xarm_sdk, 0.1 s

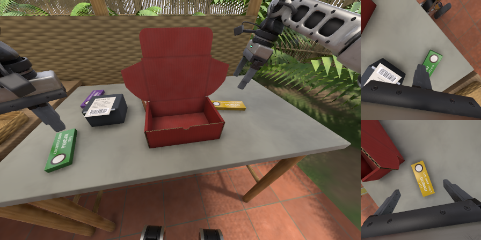R 591 -201 917, 4 26 -96, 99 -14 0, 110. L 329 325 892, 0 0 -100, -68 74 0, 0. Base. Head 3 41. Camera 124 4 1105, 75 4 -66, 5 -100 0
right.set_servo_cartesian([590.6, -201.1, 917.5, -179.9, -15.3, 81.7])
right.set_gripper_position(850)
left.set_servo_cartesian([328.8, 324.9, 892.4, 179.9, 0.0, -137.4])
left.set_gripper_position(0)
base.move(0.0, 0.0, 0.0)
head.move(2.8, 41.3)

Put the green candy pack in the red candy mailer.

right.set_servo_cartesian([590.6, -201.2, 917.3, -179.9, -15.3, 81.7])
left.set_servo_cartesian([328.3, 335.9, 887.4, 179.9, 0.0, -139.9])
left.set_gripper_position(309)
